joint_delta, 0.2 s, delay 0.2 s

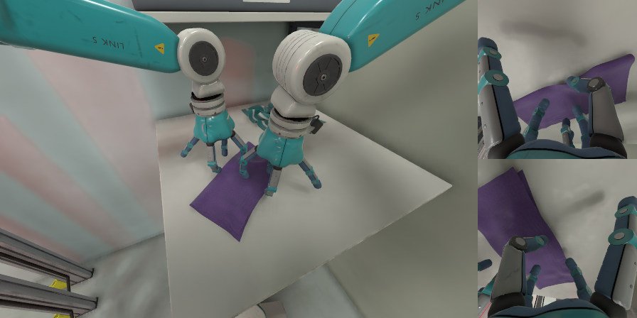R joints 86 34 -109 106 -104 51 111, 375 -97 36, 3 8 -100, -96 29 -1, 43, tips 0 -28 123, 96 0 109, 0 28 123, -50 0 123. L joints 74 18 -85 74 -99 69 55, 447 3 36, -2 -9 -100, 96 -29 0, 42, tips 0 28 123, 96 0 109, 0 -28 123, -46 0 124. Torso joints 495. Base. Head -6 42. Camera 160 -9 295, 74 -8 -67, -10 -99 0

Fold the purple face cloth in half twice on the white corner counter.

R480452489431506481482501t500500500i500500500m500500500r499500500 L482461485464480479506501t500500500i500500500m500500499r500500500 T501 B500500500
